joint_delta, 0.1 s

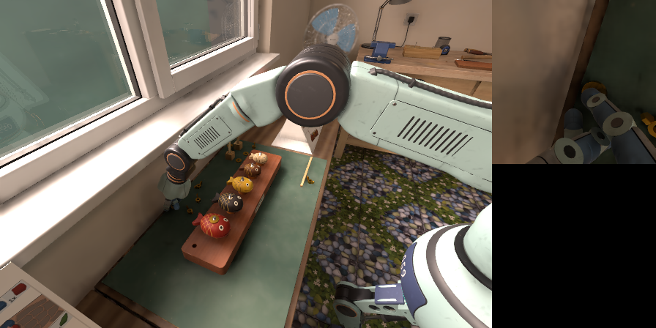R joints -1 61 63 -2 22 -163, 722 13 39, 43 0 -90, -87 25 -42, 28, tips 0 34 130, 11 10 155, -15 8 155. Torso joints 254. Base. Camera 291 363 592, 32 -71 -63, -92 -40 -1

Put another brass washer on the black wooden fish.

R498500504499496503502i503504501m500500500
